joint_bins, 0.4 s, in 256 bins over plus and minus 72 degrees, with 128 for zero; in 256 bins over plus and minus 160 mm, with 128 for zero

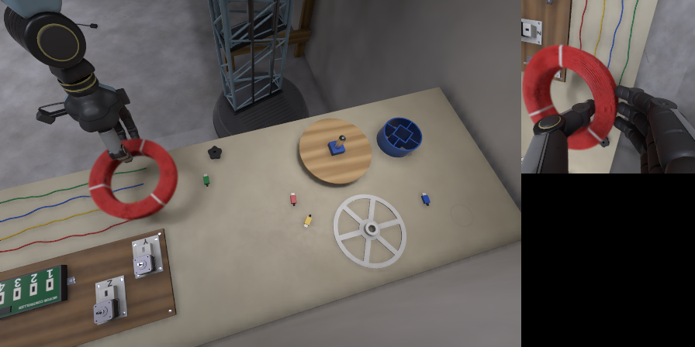R joints 76 58 10 101 0 11 116, 357 -639 155, 20 -11 -97, -97 11 -21, 31, tips 0 -30 176, 30 19 178, 0 24 177, -30 21 177. Torso joints 817. Base. Camera 774 -499 726, -29 20 -94, 51 86 2

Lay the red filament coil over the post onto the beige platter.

121 121 130 146 128 118 123 28 128 128 128 128 128 128 128 128 128 128 128 128 128 128 128 128
